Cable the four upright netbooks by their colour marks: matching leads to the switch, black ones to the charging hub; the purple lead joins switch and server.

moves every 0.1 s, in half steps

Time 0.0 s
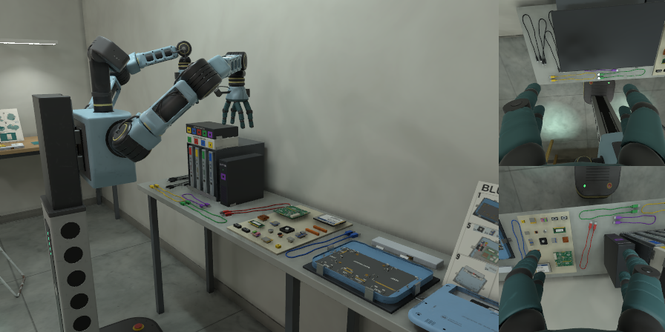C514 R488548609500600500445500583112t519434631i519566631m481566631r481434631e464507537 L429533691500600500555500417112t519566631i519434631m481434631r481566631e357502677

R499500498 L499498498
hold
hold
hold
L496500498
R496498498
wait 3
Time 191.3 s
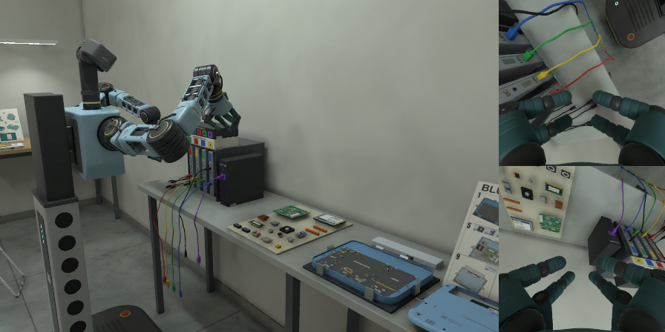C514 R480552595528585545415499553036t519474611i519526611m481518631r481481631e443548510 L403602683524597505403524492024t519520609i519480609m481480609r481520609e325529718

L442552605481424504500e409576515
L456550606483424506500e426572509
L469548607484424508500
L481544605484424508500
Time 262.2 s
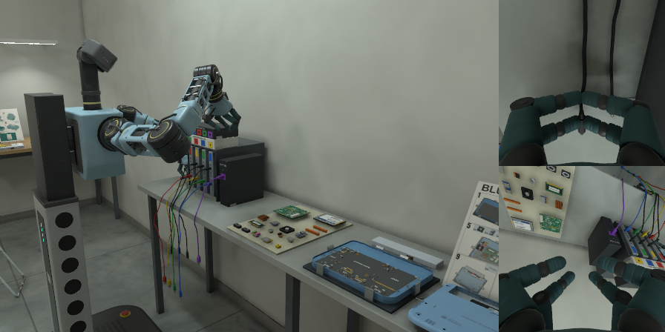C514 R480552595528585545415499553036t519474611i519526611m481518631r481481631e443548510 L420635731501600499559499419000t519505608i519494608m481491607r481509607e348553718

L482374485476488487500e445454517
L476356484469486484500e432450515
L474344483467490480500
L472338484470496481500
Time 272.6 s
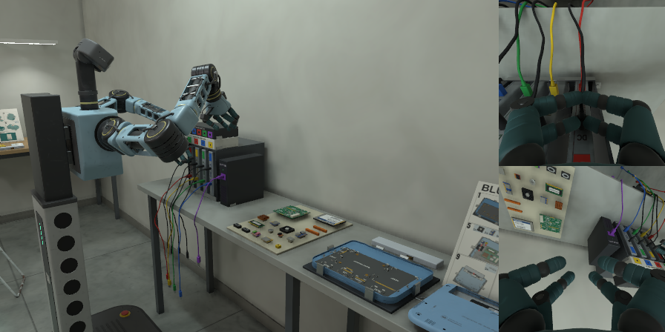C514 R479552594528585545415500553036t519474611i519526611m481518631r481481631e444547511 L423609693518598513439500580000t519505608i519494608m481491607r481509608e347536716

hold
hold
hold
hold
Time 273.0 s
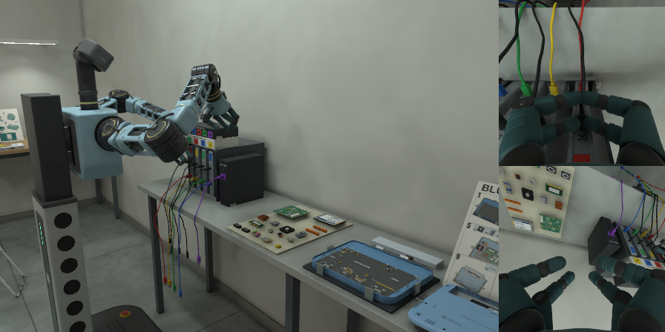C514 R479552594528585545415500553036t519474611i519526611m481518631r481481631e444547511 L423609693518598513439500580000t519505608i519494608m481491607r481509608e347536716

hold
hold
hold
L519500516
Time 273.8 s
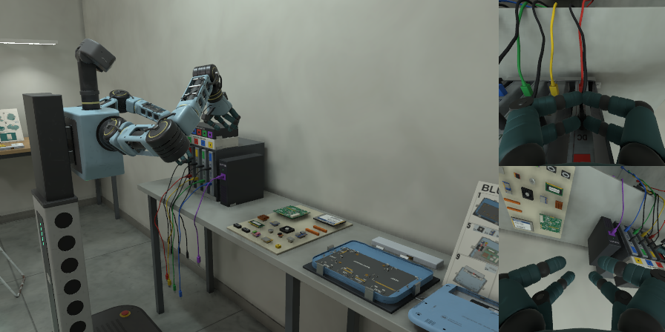C514 R480552595528585545415499553036t519474611i519526611m481518631r481481631e443548510 L423609693518598513439500580000t519506607i519494607m481491607r481510607e346536717

Lt500514503i500485503m500488503r500512503
L493496497t500507501i500490502m500492502r500508502e501490497
L486474492t500502500i500497501m500497501r500503501
L478452487500502500500t500499500
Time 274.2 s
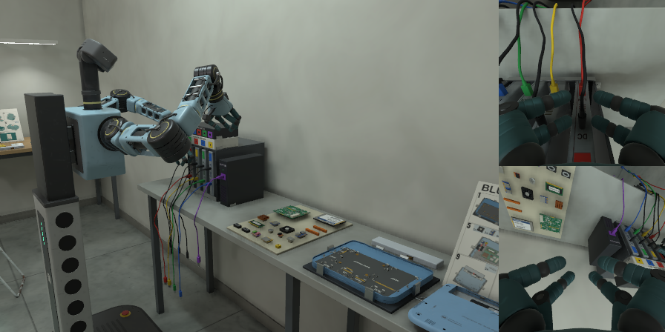C514 R480552595528585545415499553036t519474611i519526611m481518631r481481631e443548510 L423608693517598513440500580025t519521609i519479609m481480609r481520609e346534717

L463426489502504499500i500501500r500499500
L449410496502508496500m500501500
L431402521507512491500
L417404545508518490500
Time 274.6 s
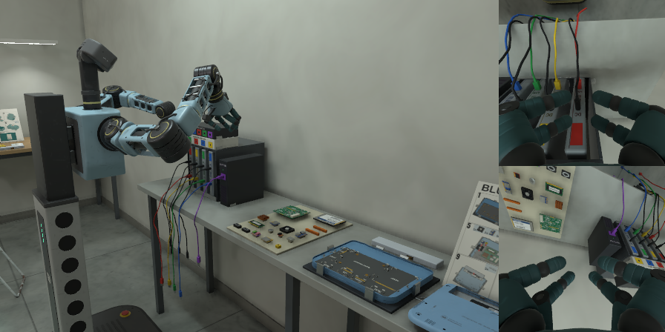C514 R480552595528585545415499553036t519474611i519526611m481518631r481481631e443548510 L415595692520597514443500582024t519520609i519480609m481480609r481520609e336530718

L410406568510520489500e362504508
L410410580511520487500e358520501
L413410585510520485500e362534492
L416408585511520484500e372546485
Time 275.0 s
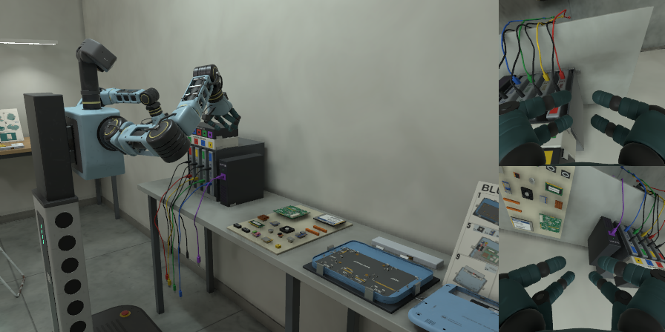C514 R480552595528585545415499553036t519474611i519526611m481518631r481481631e443548510 L403581703528595516451500587023t519520609i519480609m481481609r481520609e312533719

L417406583510522482500e384554478
L416406581509520480500
L415408576509520480500
L418412570508516481500
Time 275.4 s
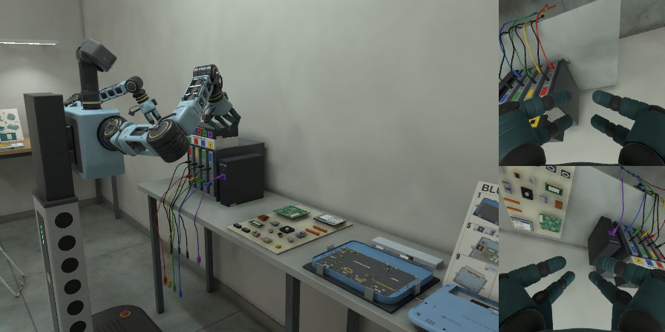C514 R480552595528585545415499553036t519474611i519526611m481518631r481481631e443548510 L390565716541590516462500593023t519520609i519480609m481481609r481520609e294542714

L431426556505512485500
L446442542504508491500
L466464525
L484482512
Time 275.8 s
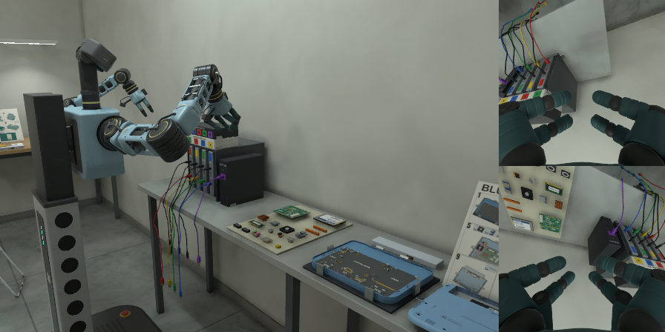C514 R480552595528585545415499553036t519474611i519526611m481518631r481481631e443548510 L379553725549586515469501595023t519520609i519480609m481481609r481520609e287547712

hold
hold
hold
B499500500
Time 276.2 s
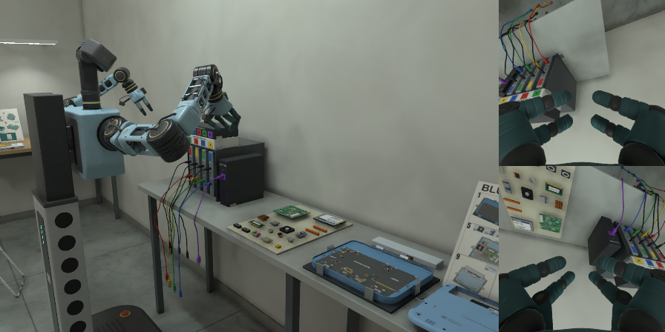C514 R480552595528585545415499553036t519474611i519526611m481518631r481481631e443547510 L378552727549586516470500595023t519520609i519480609m481481609r481520609e287547711

B491505500
B479512499
B469517499
B468517499
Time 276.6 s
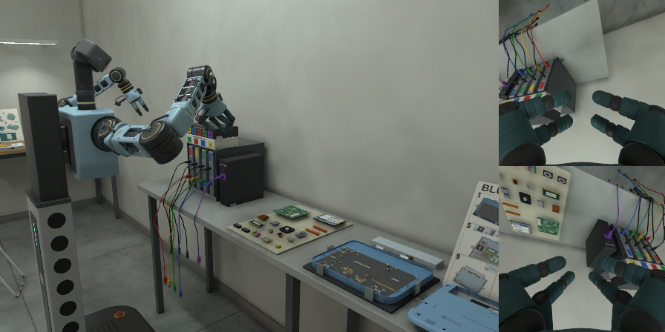C514 R472553594528585545416499554036t519474611i519526611m481518631r481481631e434548509 L370552725549586516470500595023t519520609i519480609m481481609r481520609e278547710

L490498499 B476513499
L505502501500500500500
hold
hold
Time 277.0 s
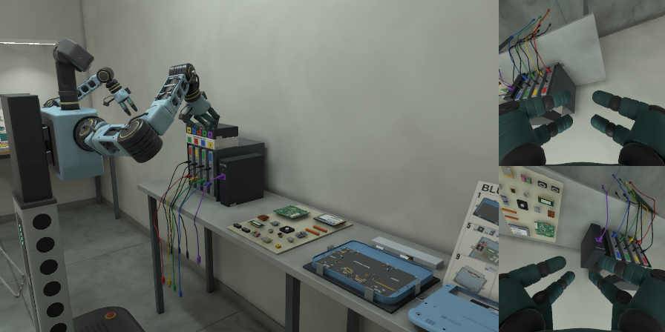C514 R463552592528585545416500554036t519474611i519526611m481518631r481481631e427547507 L362552724550585516470500595023t519520609i519480609m481481609r481520609e272547709

hold
hold
hold
hold
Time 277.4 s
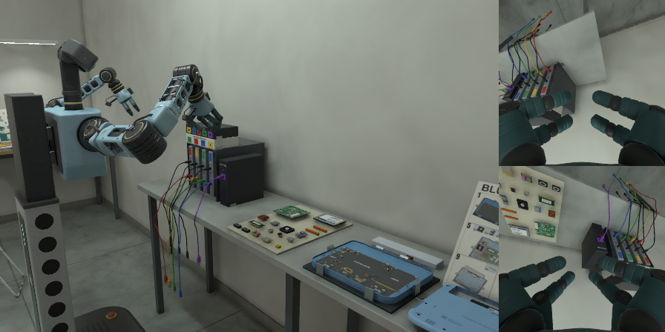C514 R465552592528585545416499554036t519474611i519526611m481518631r481481631e428548507 L363552724550585516470500595023t519520609i519480609m481481609r481520609e272547709

L503500501
hold
hold
hold
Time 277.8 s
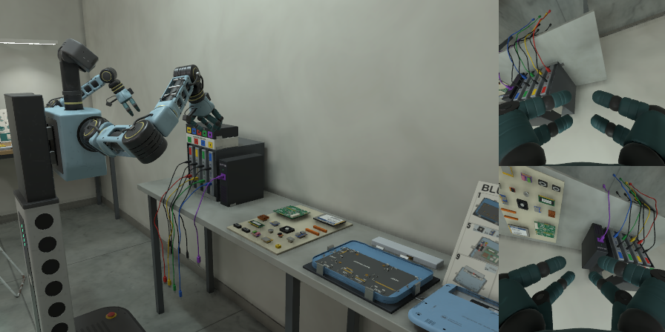C514 R465552592528585545416499554036t519474611i519526611m481518631r481481631e428547507 L363552724549586516470500595023t519520609i519480609m481481609r481520609e272547709

hold
hold
hold
hold
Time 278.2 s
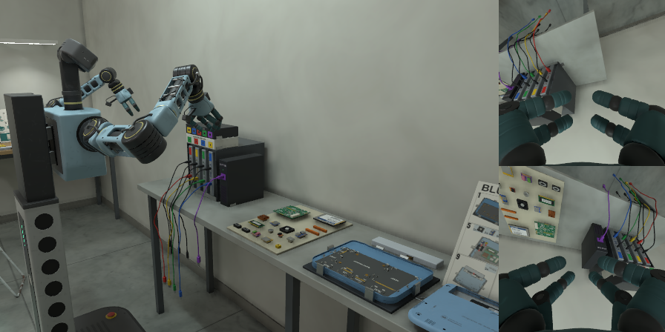C514 R465552592528585545416499554036t519474611i519526611m481518631r481481631e428547507 L363552724550585516470500595023t519520609i519480609m481481609r481520609e272547709

R499502498 L499502498
R497512499e500512500 L497512499e500512500
R497526499e500526500 L497526499e500528500
R497542499e500542500 L497542499e500542500
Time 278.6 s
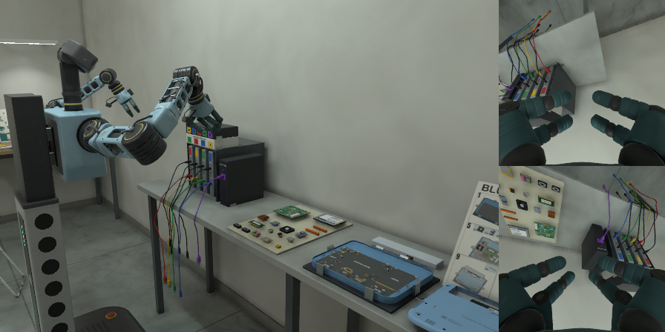C514 R465554592528585545416499554036t519474611i519526611m481518631r481481631e428549507 L363554724550585516470500595023t519520609i519480609m481481609r481520609e272549709

R499554498e499552498 L499554498e499552498
R499560498e499556498 L499560498e497556499
R499560498e499558498 L499560498e497556499
R497556499e499556498 L499556498e500556500
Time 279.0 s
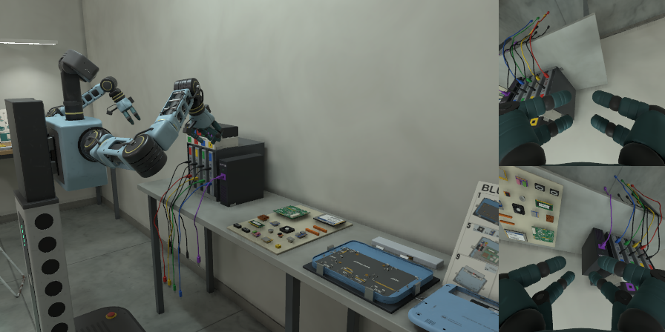C514 R465564592528585545416499554036t519474611i519526611m481518631r481481631e427558507 L363564724550585516470500595023t519520609i519480609m481481609r481520609e272558709

R497554499e500554500 L499554498e500554500
R497554499e500554500 L497552499e500554500
R499552498e500554500 L497552499e500554500
R499552498e500554500 L497552499e500554500
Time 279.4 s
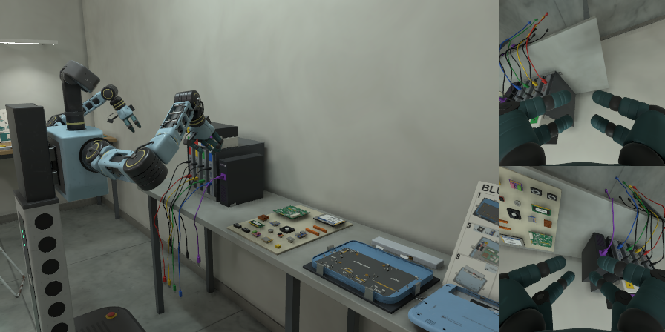C514 R465573592528585545416500554036t519474611i519526611m481518631r481481631e427568507 L363573724550585516470500595023t519520609i519480609m481481609r481520609e271567709

R499552498e500552500 L499552498e500554500
R499550498e500552500 L499550498e501552502
R499550498e500552500 L499550498e501552502
R497552499e500552500 L499552498e500552500
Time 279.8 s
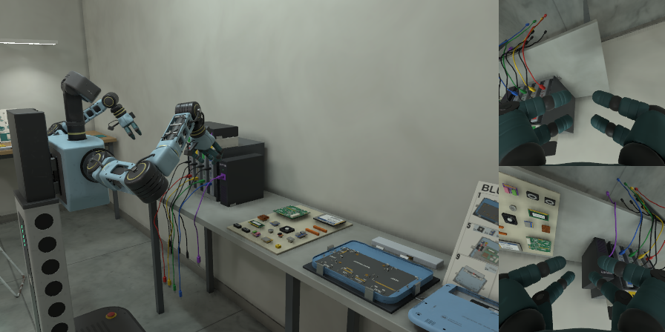C514 R465582592528585545416500554036t519474611i519526611m481518631r481481631e427577507 L363582724550585516470500595023t519520609i519480609m481481609r481520609e272576709

R497552499e500552500 L499552498e500552500
R497548499e501550502 L497550499e500552500
R499540498e502548503 L497542499e504548502
R499528498e505536504 L497528499e504536502
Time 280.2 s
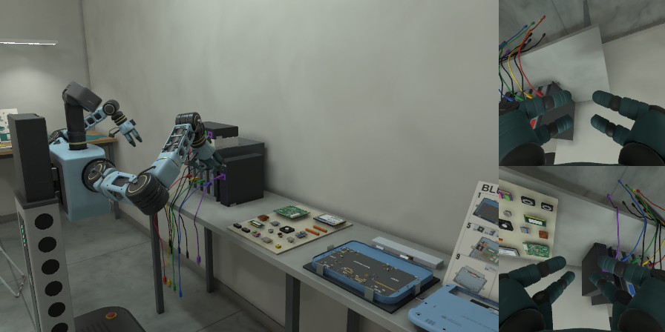C514 R465590592528585545416499554036t519474611i519526611m481518631r481481631e427585507 L363591724550585516470500595023t519520609i519480609m481481609r481520609e272585709

L499514498
hold
hold
hold
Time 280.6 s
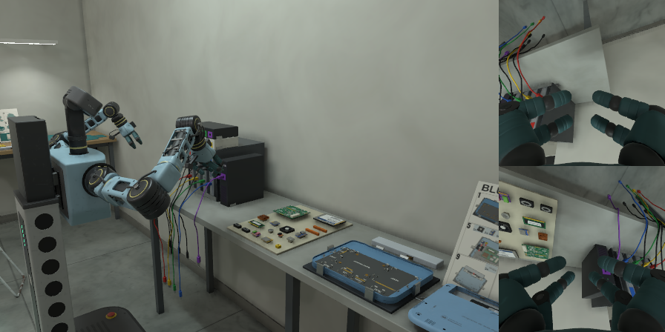C514 R465592592528585545416499554036t519474611i519526611m481518631r481481631e428588508 L363592724549585516470500595023t519520609i519480609m481481609r481520609e272587709

hold
R496504500
R479522508493494500500
R459542517483484499500
R425558531470472497500
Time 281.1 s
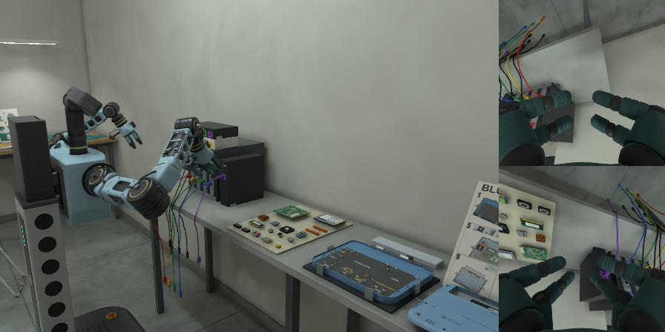C514 R462595593527586543414502551036t519474611i519526611m481518631r481481631e428588508 L363592724549585516470500595023t519520609i519480609m481481609r481520609e272587709

R398562540460460499500
R380560544452450498500
R374558543451444499500e540434562
R374562543452440501500e540426574
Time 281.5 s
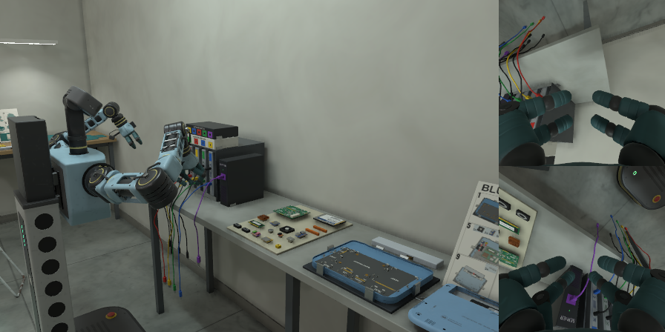C514 R444606600520595526404513526036t519474611i519526611m481518631r481481631e433580515 L363592724549585516470500595023t519520609i519480609m481481609r481520609e272587709

R379570540454438502500
R386582540457436502500
R395596539462434502500
R406612538464432503500
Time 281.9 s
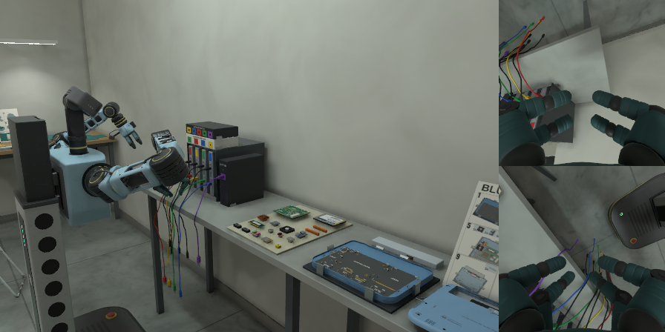C514 R425619607514599506402515486036t519474611i519526611m481518631r481481631e440569531 L363592724549585516470500595023t519520609i519480609m481481609r481520609e272587709

R415626537469432502500e534482638
R428638536473432502500e529500641
R439644534478432502500e523520643
R449650531484434500500e517542634
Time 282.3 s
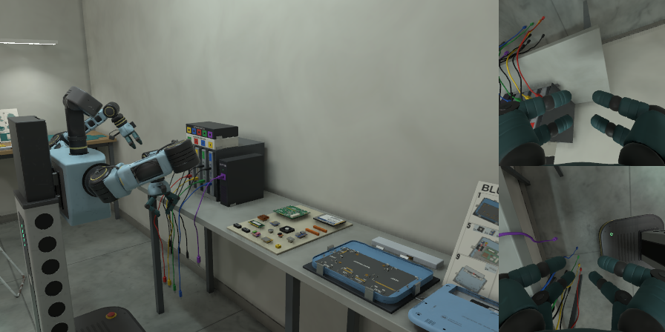C514 R412641613514599493415508448036t519474611i519526611m481518631r481481631e445568555 L363593724549585516470500595023t519520609i519480609m481481609r481520609e272587709

R459654529488436500500e509558628
R468656528492438498500e501568618
R477658528495438496500e491574610
R483658526499436494500e484584598
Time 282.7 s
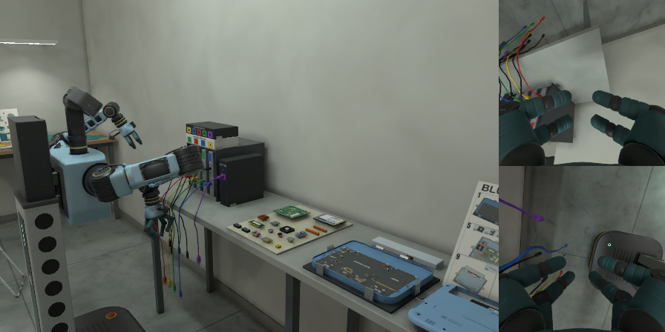C514 R407664618517598491436504423036t519474611i519526611m481518631r481481631e446578576 L363593724549585516470500595023t519520609i519480609m481481609r481520609e272587709

R490658527503434489500e477584591
R497654525507432484500e475590578
R502646527513430478500e477608551
R505624525517430474500e482618520
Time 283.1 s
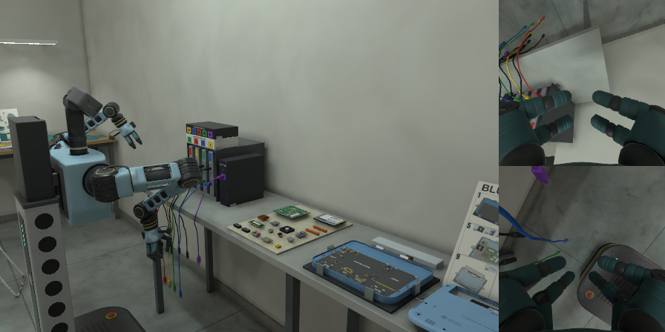C514 R406690623526597499469507405036t519474611i519526611m481518631r481481631e442594590 L363593724550585516470500595023t519520609i519480609m481481609r481520609e272588709

R509600523520432467500e485620495
R510570520523436461500e488610477
R509542518524440455500e487598470
R507512515526446450500e487584466
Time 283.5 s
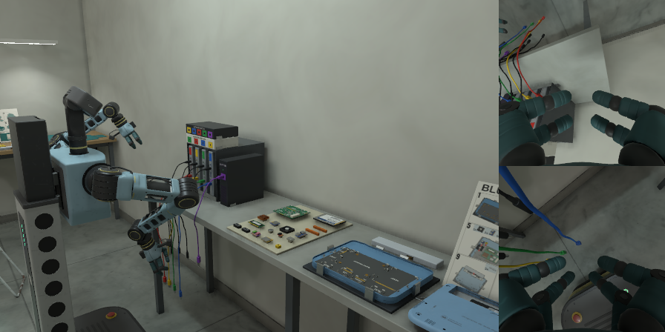C514 R408707628541588524514520403036t519474611i519526611m481518631r481481631e440612588 L363593724550585516470500595023t519520609i519480609m481481609r481520609e272587709

R505488513525450445500e486574464
R504466511524456439500e484568465
R502452511522460436500e482564466
R500446507520464432500e478560471
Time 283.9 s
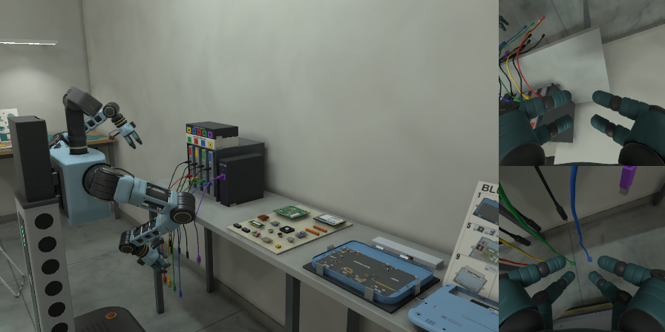C514 R409703630557567548547521414036t519474611i519526611m481518631r481481631e437624583 L363593724550585516470500595023t519520609i519480609m481481609r481520609e272587709

R498444508517468431500e475556473
R497452507514474431500e472554480
R501464509512480434500e471550482
R517480520509486453500e483532480
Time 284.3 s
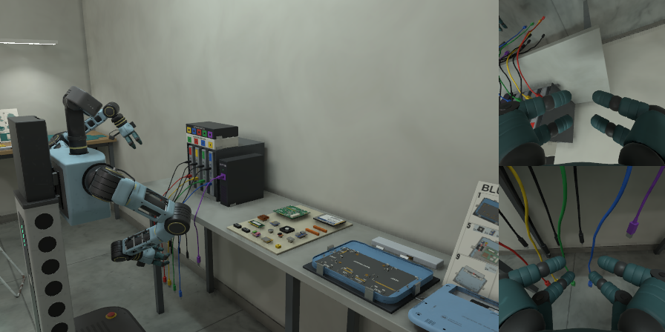C514 R408694632568539562566506425036t519474611i519526611m481518631r481481631e433633579 L363593724550585516470500595023t519520609i519480609m481481609r481520609e272587709

R532490530e497514476
R532496525e507502480
hold
R508498505
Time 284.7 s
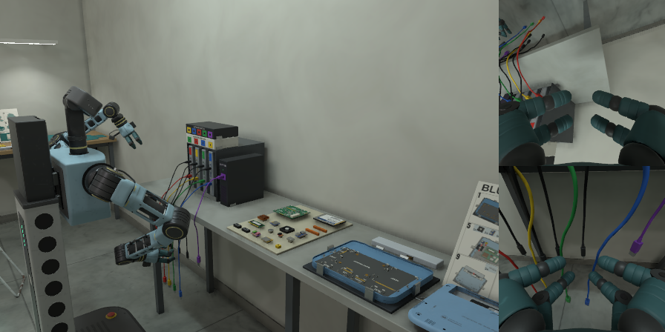C514 R413693637570530565568500427036t519474611i519526611m481518631r481481631e433634576 L363593724550585516470500595023t519520609i519480609m481481609r481520609e272587709

hold
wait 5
R501500497
hold
hold
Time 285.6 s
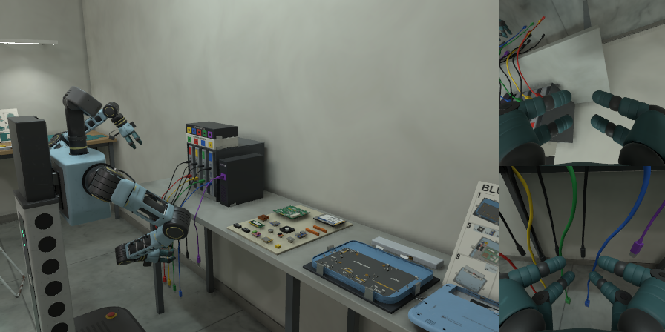C514 R413693637570529565568500427036t519474611i519526611m481518631r481481631e433634576 L363593724550585516470500595023t519520609i519480609m481481609r481520609e272587709

R514500515501506497500e493508497
R526500531500512496500e488516496
R536502541499516494500
R539500542500512496500
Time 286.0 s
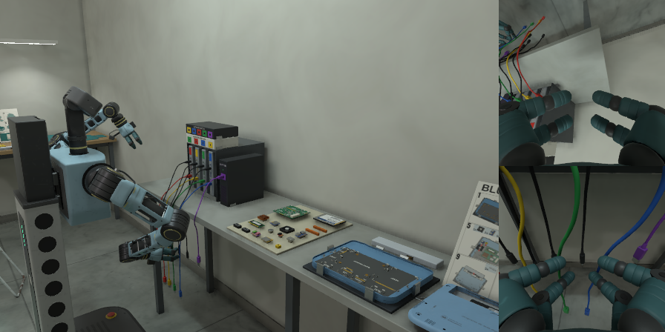C514 R417693642575528560563498423036t519474611i519526611m481518631r481481631e432636575 L363593724550585516470500595023t519520609i519480609m481481609r481520609e272587709

R538498536501508497500
R535498528
R531498524
R529498522
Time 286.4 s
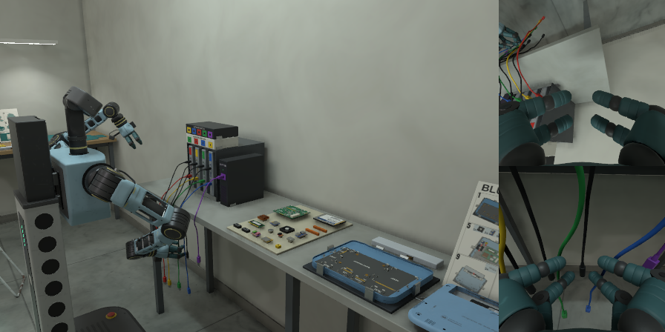C514 R423693647576527559561498421036t519474611i519526611m481518631r481481631e432635577 L363593724550585516470500595023t519520609i519480609m481481609r481520609e272587709

R529498522
R528498520
R520498514
R511498507
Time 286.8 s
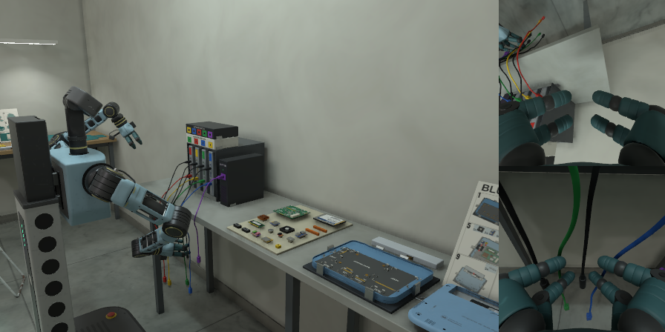C514 R428693650576527559561498421036t519474611i519526611m481518631r481481631e433634577 L363593724550585516470500595023t519520609i519480609m481481609r481520609e272588709

hold
hold
hold
hold
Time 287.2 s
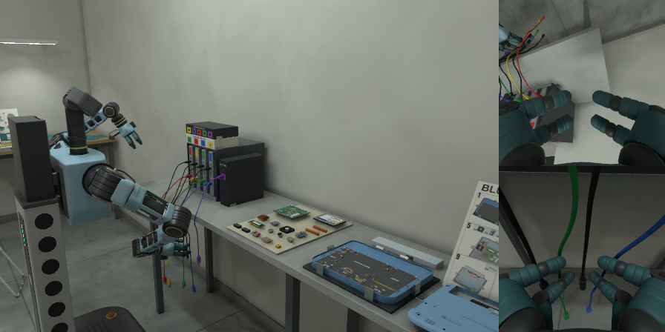C514 R428693650576527559562498421036t519474611i519526611m481518631r481481631e433633578 L363593724550585516470500595023t519520609i519480609m481481609r481520609e272588709

hold
hold
hold
hold
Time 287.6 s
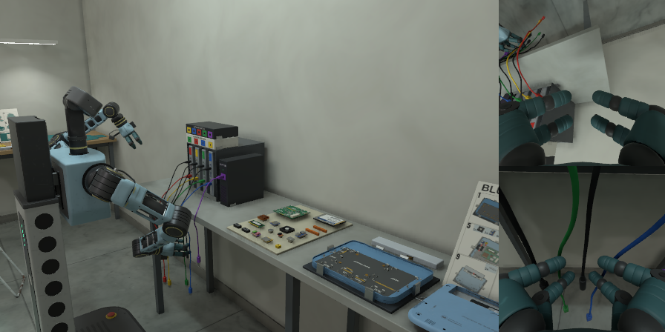C514 R428693650576527559562498421036t519474611i519526611m481518631r481481631e433633578 L363593724550585516470500595023t519520609i519480609m481481609r481520609e272588709

hold
hold
hold
hold
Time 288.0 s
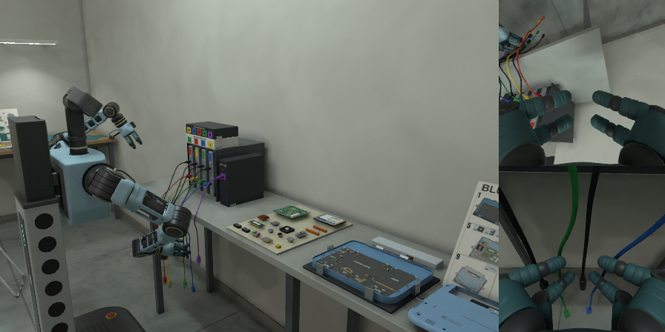C514 R428693650576527559562498421036t519474611i519526611m481518631r481481631e433633578 L363593724550585516470500595023t519520609i519480609m481481609r481520609e272588709

hold
Rm500488499r500512499
Rm500480491r500521491
Rm500480491r500520491
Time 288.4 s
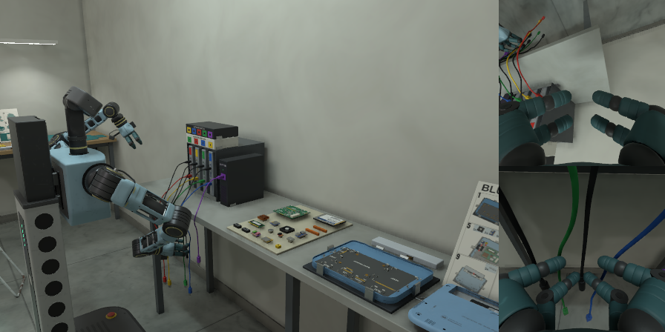C514 R428693650576527559562498421036t519474611i519526611m481509629r481491629e433633578 L363593724550585516470500595023t519520609i519480609m481481609r481520609e272588709

Rm500481489r500520489
Rm500481489r500519489
hold
hold
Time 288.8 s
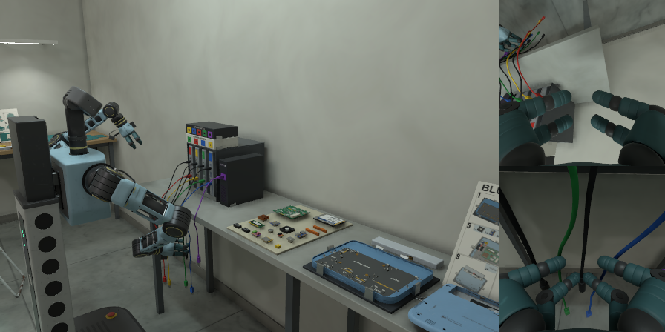C514 R428693650576527559562498421036t519474611i519526611m481508628r481491629e433633578 L363593724550585516470500595023t519520609i519480609m481481609r481520609e272588709

hold
hold
hold
hold
